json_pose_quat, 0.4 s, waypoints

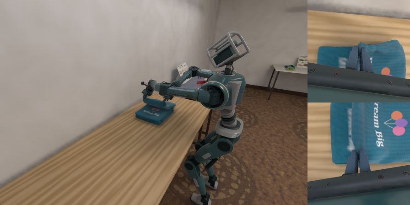R 495 82 938, 51 7 -86, 23 -97 6, 6. L 705 88 939, 55 -13 -82, -14 -99 6, 7. Base. Camera -148 1163 1530, 51 -74 -43, -82 -57 1
{"right": {"position": [0.495, 0.082, 0.938], "rotation": [0.004, -0.956, -0.117, -0.269], "gripper": 0.006}, "left": {"position": [0.705, 0.088, 0.939], "rotation": [0.052, 0.953, -0.059, 0.294], "gripper": 0.007}, "base": [0.000, 0.000, 0.000]}

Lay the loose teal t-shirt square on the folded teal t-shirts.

{"right": {"position": [0.491, 0.134, 0.891], "rotation": [0.033, -0.962, -0.116, -0.244], "gripper": 0.005}, "left": {"position": [0.701, 0.140, 0.892], "rotation": [0.017, 0.960, -0.065, 0.270], "gripper": 0.005}}
